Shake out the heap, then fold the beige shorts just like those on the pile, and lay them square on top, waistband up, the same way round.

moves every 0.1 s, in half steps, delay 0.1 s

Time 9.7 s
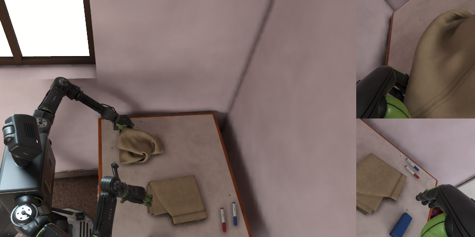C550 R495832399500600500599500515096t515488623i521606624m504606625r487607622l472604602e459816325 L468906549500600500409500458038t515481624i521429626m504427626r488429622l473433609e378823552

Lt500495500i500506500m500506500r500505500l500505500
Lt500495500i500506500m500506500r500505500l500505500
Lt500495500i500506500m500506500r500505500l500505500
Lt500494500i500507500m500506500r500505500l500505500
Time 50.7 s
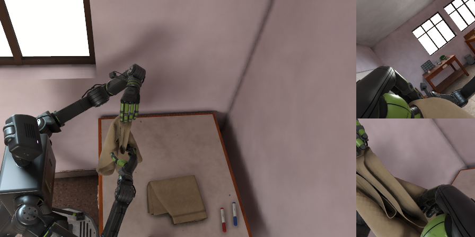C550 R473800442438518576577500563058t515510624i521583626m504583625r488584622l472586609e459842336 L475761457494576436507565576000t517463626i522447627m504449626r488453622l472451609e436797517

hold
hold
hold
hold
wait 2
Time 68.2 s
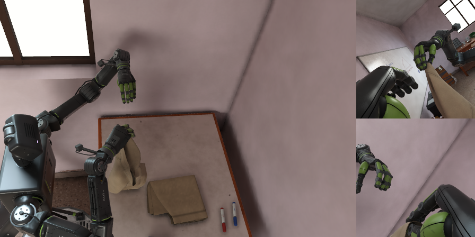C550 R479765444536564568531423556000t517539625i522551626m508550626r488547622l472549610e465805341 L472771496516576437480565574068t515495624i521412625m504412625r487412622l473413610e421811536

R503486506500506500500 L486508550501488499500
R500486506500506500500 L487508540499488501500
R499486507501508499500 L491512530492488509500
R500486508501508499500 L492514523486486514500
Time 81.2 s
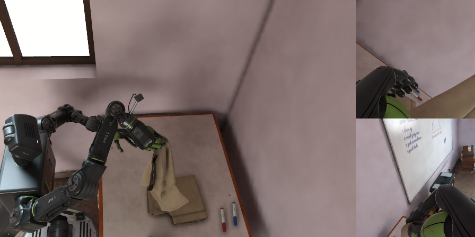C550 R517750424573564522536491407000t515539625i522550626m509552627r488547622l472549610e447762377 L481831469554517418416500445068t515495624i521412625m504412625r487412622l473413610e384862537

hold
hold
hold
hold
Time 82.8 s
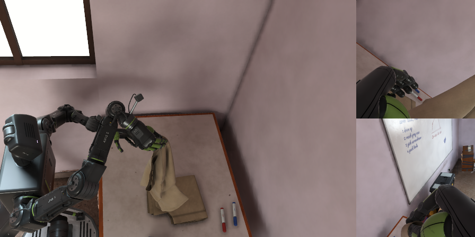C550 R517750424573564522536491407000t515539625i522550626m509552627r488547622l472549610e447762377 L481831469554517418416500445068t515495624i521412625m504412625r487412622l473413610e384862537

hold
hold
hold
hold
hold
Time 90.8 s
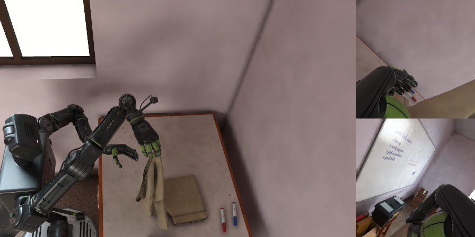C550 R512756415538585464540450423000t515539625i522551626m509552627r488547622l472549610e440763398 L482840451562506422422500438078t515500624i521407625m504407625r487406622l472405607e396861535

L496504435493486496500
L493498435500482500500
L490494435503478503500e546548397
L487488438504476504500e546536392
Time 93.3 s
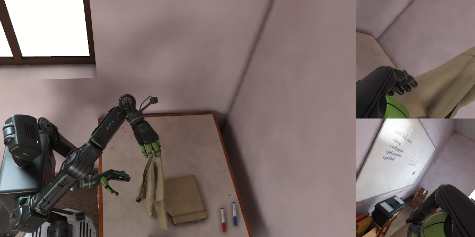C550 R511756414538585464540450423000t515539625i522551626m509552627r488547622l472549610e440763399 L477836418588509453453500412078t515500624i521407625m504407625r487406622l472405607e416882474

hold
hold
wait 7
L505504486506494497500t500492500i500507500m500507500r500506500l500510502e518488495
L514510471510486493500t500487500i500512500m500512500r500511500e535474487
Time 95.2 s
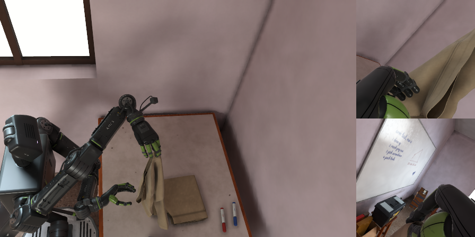C550 R512756414538585464540450423000t515539625i522550626m509552627r488547622l472549610e440763399 L490841406599502484484521404049t515485624i521421625m504420625r487419622l472417609e430869460

L534500491e508482477
L535500495e515480493
L534498499e521474501
L528498502e516480501
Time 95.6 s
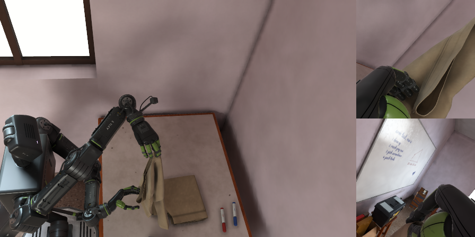C550 R512756414538585465540450423000t515539625i522550626m509552627r488547622l472549610e440763399 L498842404600499492492526404052t515487624i521420625m504420625r487419622l472417609e432865455

L516498501
hold
hold
hold
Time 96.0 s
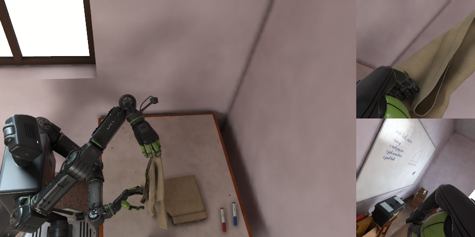C550 R512756414538585464540450423000t515539625i522550626m509552627r488547622l472549610e440763398 L503842404600500491492526404052t515487624i521420625m504420625r487419622l472417609e434862455

hold
hold
L499498504
hold
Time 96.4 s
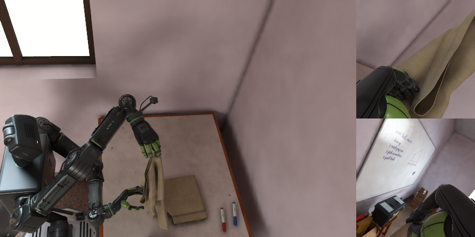C550 R512756414538585464540450423000t515539625i522550626m509552627r488547622l472549610e440763398 L502842404600500491492526404052t515487624i521420625m504420625r487419622l472417609e434862455

hold
hold
hold
hold
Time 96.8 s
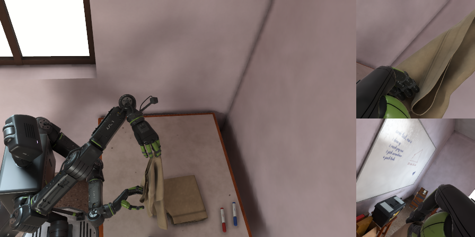C550 R512756414538585464540450423000t515539625i522550626m509552627r488547622l472549610e440763398 L503842404600500491492526404052t515487624i521420625m504420625r487419622l472417609e434862455

hold
hold
hold
hold
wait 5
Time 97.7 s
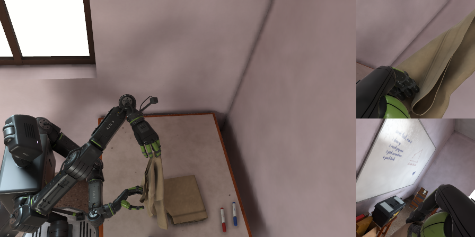C550 R512756414538585464540450423000t515539625i522550626m509552627r488547622l472549610e440763398 L503842404600500491492526404052t515487624i521420625m504420625r487419622l472417609e434862455

hold
hold
hold
hold
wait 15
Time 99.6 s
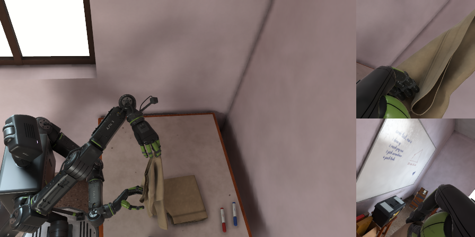C550 R512756414538585464540450423000t515539625i522550626m509552627r488547622l472549610e440763398 L503842404600500491492526404052t515487624i521420625m504420625r487419622l472417609e434862455

hold
hold
hold
hold
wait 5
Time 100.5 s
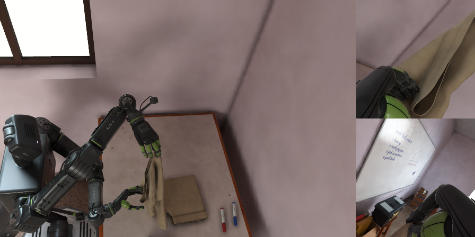C550 R512756414538585464540450423000t515539625i522550626m509552627r488547622l472549610e440763398 L503842404600500491492526404052t515487624i521420625m504420625r487419622l472417609e434862455

hold
L497496503t500496500i500504500m500504500r500504500l500504500
L499494504t500495500i500505500m500505500r500505500l500506500
L502494504t500495500i500505500m500505500r500505500l500506500
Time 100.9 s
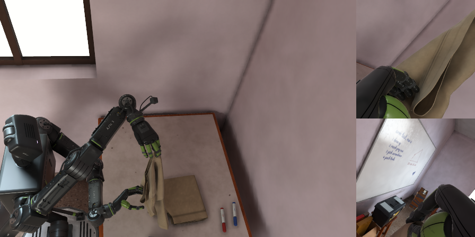C550 R512756414538585464540450423000t515539625i522550626m509552627r488547622l472549610e440763398 L503841404600500491492526404050t515486624i521421625m504421625r487420622l472418609e434862455

L500494503t500496500i500505500m500505500r500506500l500506500
L500494503t500496500i500505500m500505500r500506500l500506500
L500494503t500496500i500505500m500505500r500506500l500506500
Lt500496500i500505500m500505500r500506500l501506500
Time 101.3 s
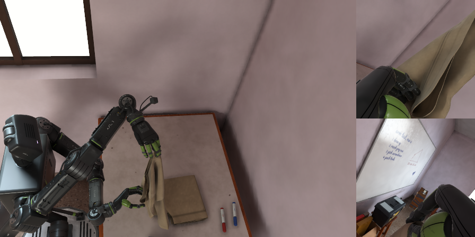C550 R512756414538585464540450423000t515539625i522550626m509552627r488547622l472549610e440763398 L503841405600500491492526404038t515481624i521427625m504428625r487428622l472426609e435862456

L497496503t500496500i500505500m500505500r500506500l501505500
Lt500496500i500505500m500505500r500506500l500505500
Lt500495500i500505500m500505500r500506500l500505500
Lt500495500i500505500m500505500r500506500l500505500
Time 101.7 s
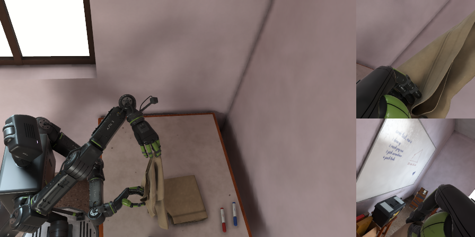C550 R512756414538585464540450423000t515539625i522550626m509552627r488547622l472549610e440763398 L503840405600500491492526404027t515476624i521434625m504434625r487435622l473433609e435862456

Lt500495500i500505500m500505500r500506499l500505500
Lt500495500i500506500m500505500r500506499l500505500
Lt499495500i500506500m500505500r500506500l500505500
Lt499495500i500506500m500505500r500505500l500505500
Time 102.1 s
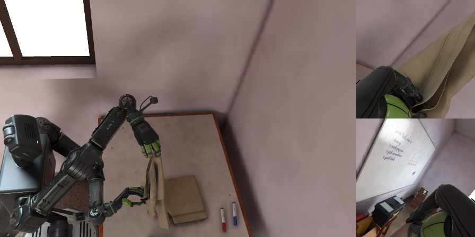C550 R512756414538585464540450423000t515539625i522550626m509552627r488547622l472549610e440763398 L503840405600500491492526404016t516470625i521440626m504440625r487443621l472439609e435862456

Lt500495500i500506500m500505500r500505500l500505500
Lt500494500i500506500m500505500r500506500l500505500
Lt500494500i500507499m500506500r500505500l500505500
Lt500494500i500507498m500506500r500504500l500505500
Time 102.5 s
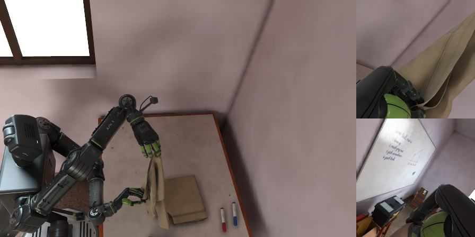C550 R512756414538585464540450423000t515539625i522550626m509552627r488547622l472549610e440763398 L503840405600500491492526404004t515465625i521446626m504446626r487449622l472446609e435862456

Lt500493499m500506499
Lt501489497i499506498m501503498
Lt502474490i498514494m501507496
Lt504462481i497522490m501511494
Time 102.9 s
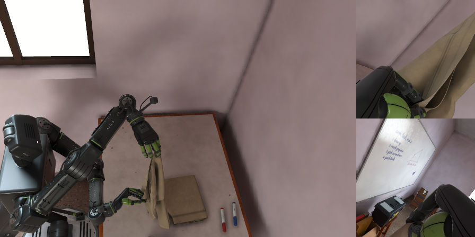C550 R512756414538585464540450423000t515539625i522550626m509552627r488547622l472549610e440763398 L503840405600500491492526404000t515464626i521449626m504450626r487453622l472451609e435862456

Lt506458477i498525488m501512494
hold
Lt506459477i497524488
Lm501511494
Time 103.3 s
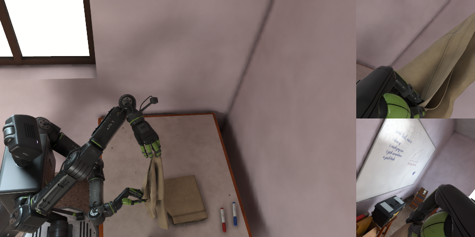C550 R512756414538585464540450423000t515539625i522550626m509552627r488547622l472549610e440763398 L503840405600500491492526404000t515462625i521450626m504451626r487453622l472451609e435862456

hold
hold
hold
Lt505459477
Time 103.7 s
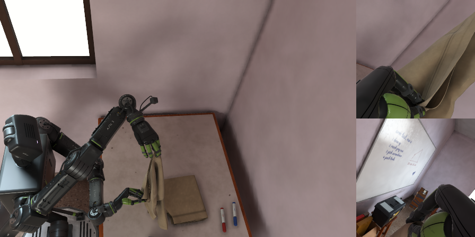C550 R512756414538585464540450423000t515539625i522550626m509552627r488547622l472549610e440763398 L503840405600500491492526404000t515461625i522449626m505451626r487453622l472451609e435862456

hold
hold
hold
hold
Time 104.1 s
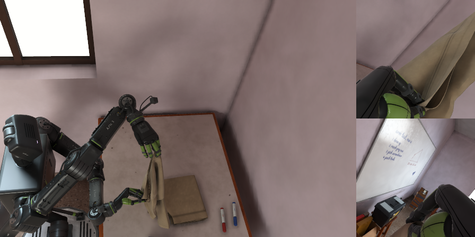C550 R512756414538585464540450423000t515539625i522550626m509552627r488547622l472549610e440763398 L503840405600500491492526404000t515461625i522449626m505451626r487453622l472451609e435862456

hold
R494498500500498500500 L497496503501500501500
R494498503499492501500 L496492518504504504500
R493496504497486500500 L492486537507510507500
R492496506497484500500 L491482547507512507500e511500569
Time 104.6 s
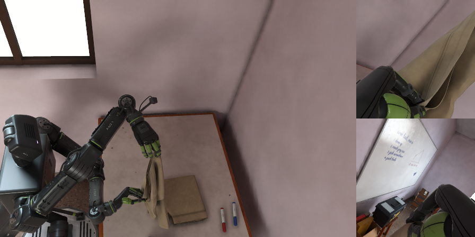C550 R511756414539585465542450424000t515539625i522550626m509552627r488547622l472549610e440762396 L503840407600501490490527404000t515461625i522449626m505451626r487453622l472451609e435862458

R490498507497482500500 L491478547507512507500e517488572
R492500509500482500500 L492478545509512508500
R492498506500484500500 L492480545509512508500
R492498506497484500500 L492478545507512507500
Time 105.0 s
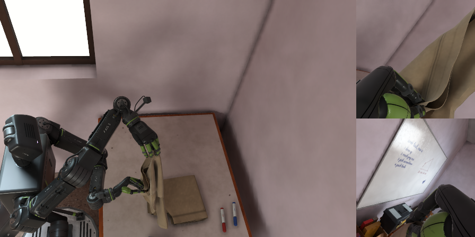C550 R511757416543585469551448431000t515539625i522550626m509552627r488547622l472549610e440758388 L502836417598509481479532408000t515461625i522449626m505451626r487453622l472451609e438861473

R492498506497482500500 L493476548507512507500
R492500509499482501500 L493474548509512508500
R492500509499482501500 L491476547509512508500
R492500509497484500500 L492474545507512507500
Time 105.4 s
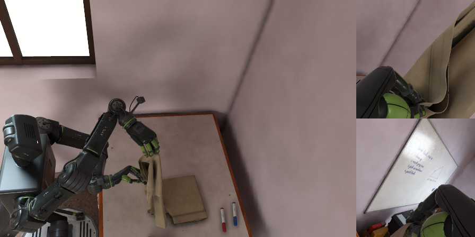C550 R510757418547584473560447440000t515539625i522550626m509552627r488547622l472549610e441756382 L501832427595517473468536412000t515461625i522449626m505451626r487453622l472451609e437860487

R492500509497484500500 L494472547507512507500
R493500507497482500500 L493474548509512508500
R492500509499482501500 L493474548509514508500e486474567
R490498507500484500500 L493472548509514508500e484470568
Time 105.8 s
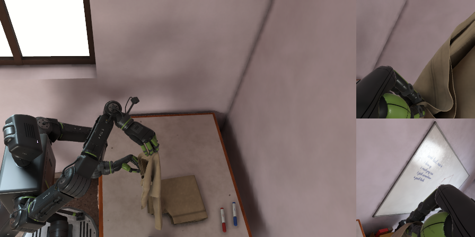C550 R509758420550584477567446449000t515539625i522550626m509552627r488547622l472549610e441756376 L499827437591524465458538418000t515461625i522449626m505451626r487453622l472451609e434857501

R492500509499484499500 L493470548510512507500e482468565
R492500509497484500500 L491468547520508505500
R490500510497484500500 L491466547531504505500
R490502510500484500500e500496483 L492466545537504505500
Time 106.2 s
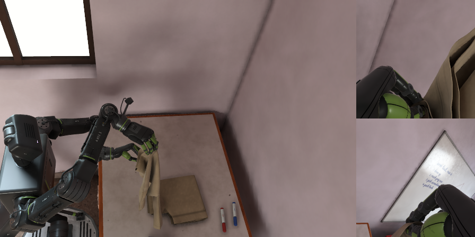C550 R508759423552583482573446459000t515539625i522550626m509552626r488547622l472549610e441755372 L498821448586533461449544426000t515461625i522449626m505451626r487453622l472451609e431850515

R492502509500484500500 L492464545538504503500
R490502510499484499500 L491460547538504503500
R490504513499484499500 L493460548538504503500
R490504513499486499500 L493458548535504503500e468442547
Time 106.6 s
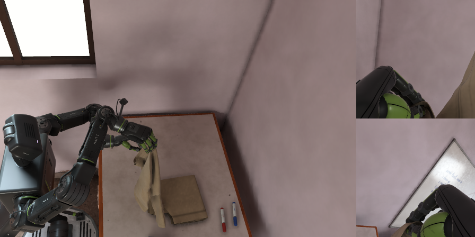C550 R507760426554583487577445469000t516539625i522550626m509552626r488547622l472549610e441755368 L497815459583547470445561442000t516461625i522449626m505451626r487453622l472451609e426839527

R490502513500486500500 L493458548535504503500e464442546
R490502513499484501500 L493458548538504503500e461446540
R490502513497484500500 L493456548538504503500
R492504514499484499500 L491456547538504503500
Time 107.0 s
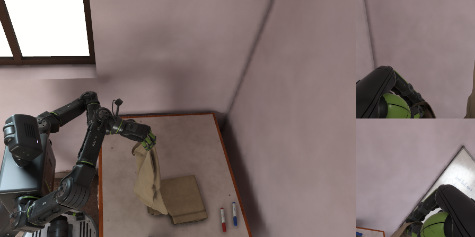C550 R506761430555583493580444478000t516539625i522550626m509552626r488547622l472549610e442756366 L495806471581556482442572463000t516461625i522449626m505451626r487453622l472451609e419827537

R492504514499484499500 L491456547537504505500
R490504513499486499500 L492458545535504503500
R492504511500486500500 L493458548537504502500
R492504514500484500500 L491460547538504503500
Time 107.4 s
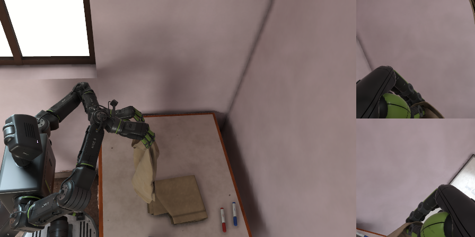C550 R504763434557582497582443489000t516539625i522550626m509552626r488547622l472549610e443757364 L494798482579562497438578486000t516461625i522449626m505451626r487453622l472451609e409818544

R490504513499484499500 L491460547538504503500
R490504513499484499500 L492462545538504503500
R492504511499486499500 L492466545533502504500
R493504513500486500500 L490466548516502507500
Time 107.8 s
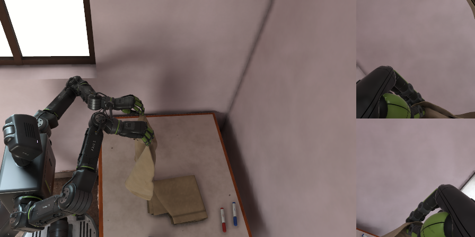C550 R503764438557582503582443499000t516539625i522550626m509551626r488547622l472549610e445758362 L492790494577563512436576510000t516461625i522449626m505451626r487453622l472451609e401812547

R493504513500484500500 L491466550499502510500e469484509
R490504513500484500500 L491464550490502510500e469484509
R490504513499486499500 L491466550490502510500e479488505
R493504513499486499500 L491468550490500510500
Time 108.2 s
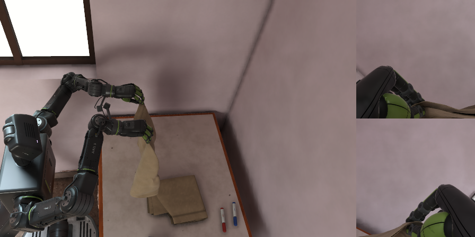C550 R502766442557582509582443509000t516539625i522550626m509551626r488547622l472549610e446759360 L491783506572568513431571514000t516461625i522449626m505451626r487453622l472451609e394808550

R493504513500486500500 L490468551489500512500
R493506513500486500500 L490468551489502512500
R492506514500486500500 L491470550490502510500
R492504514500484500500 L490470548490500510500
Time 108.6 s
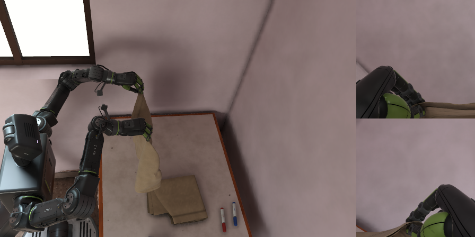C550 R501768446556582514580443518000t516539625i522550626m509551626r488547622l472549610e448761359 L489777517566575507425566509000t516461625i522449626m505451626r487453622l472451609e392807550

R492504511499484499500 L490470548489500512500
R492504511499486499500 L490470548489500512500
R493504513500488500500 L490474545492500511500
R494502506500492500500 L492482528
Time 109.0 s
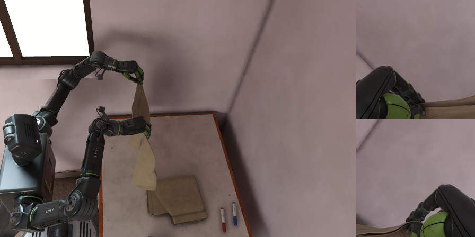C550 R500769450554582519577443527000t516539625i522550626m509551626r488547622l472549610e449763358 L487771528559580499420559504000t516461625i522449626m505451626r487453622l472451609e393804549

L496492507499500501500
hold
hold
hold
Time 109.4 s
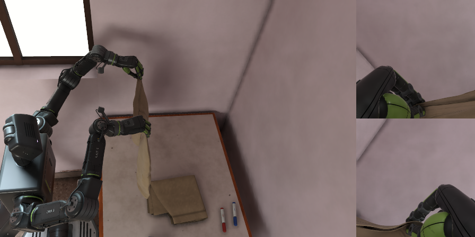C550 R499770451553582521576443530000t516539625i522550626m509551626r488547622l472549610e450764358 L486770532557582497418557503000t516461625i522449626m505451626r487453622l472451609e394803549

hold
R499498499 L498496496
R500498500 L498494493
hold
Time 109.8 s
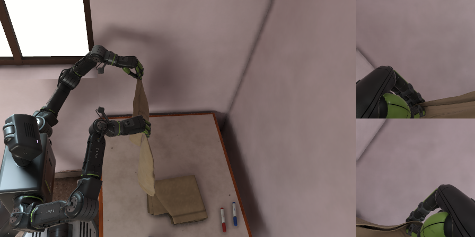C550 R500770451553582521576443530000t516539625i522550626m509551626r488547622l472549610e450764358 L486770532557582498418557503000t516461625i522449626m505451626r487453622l472451609e394803549

hold
hold
hold
hold
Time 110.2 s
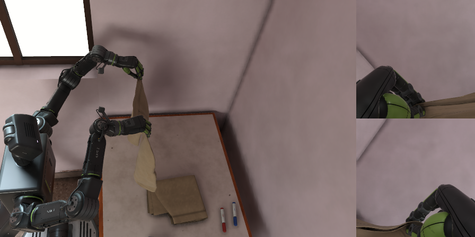C550 R500770451553582521576443530000t516539625i522550626m509551626r488547622l472549610e450764359 L486770532557582498418557503000t516461625i522449626m505451626r487453622l472451609e394803549

hold
hold
hold
hold
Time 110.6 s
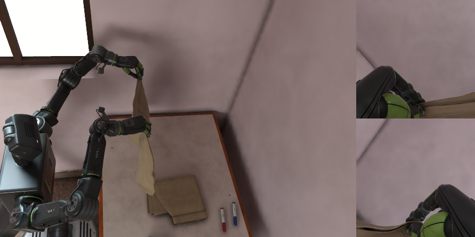C550 R500770451553582521576443530000t516539625i522550626m509551626r488547622l472549610e450764359 L486770532557582498418557503000t516461625i522449626m505451626r487453622l472451609e394803549

hold
hold
hold
hold
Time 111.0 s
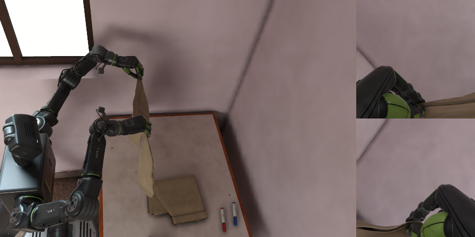C550 R500770451553582521576443530000t516539625i522550626m509551626r488547622l472549610e450764359 L486770532557582498418557503000t516461625i522449626m505451626r487453622l472451609e394803549

hold
hold
hold
hold
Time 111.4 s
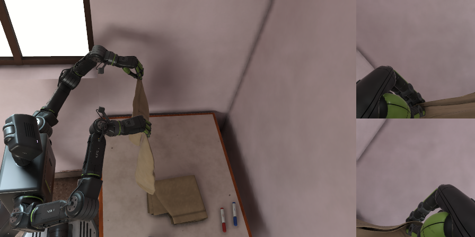C550 R500770451553582521576443530000t516539625i522550626m509551626r488547622l472549610e450764359 L486770532557582498418557503000t516461625i522449626m505451626r487453622l472451609e394803549

hold
hold
hold
hold
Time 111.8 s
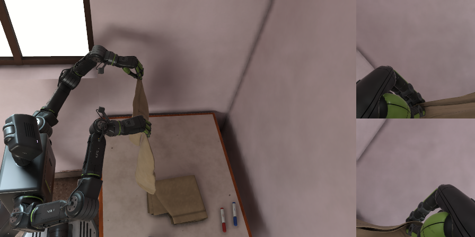C550 R500770451553582521576443530000t516539625i522550626m509551626r488547622l472549610e450764359 L486770532557582498418557503000t516461625i522449626m505451626r487453622l472451609e394803549

hold
hold
hold
hold
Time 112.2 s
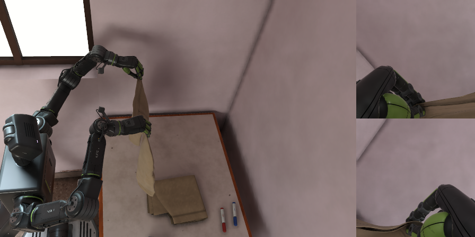C550 R500770451553582521576443530000t516539625i522550626m509551626r488547622l472549610e450764359 L486770532557582498418557503000t516461625i522449626m505451626r487453622l472451609e394803549

hold
hold
hold
hold
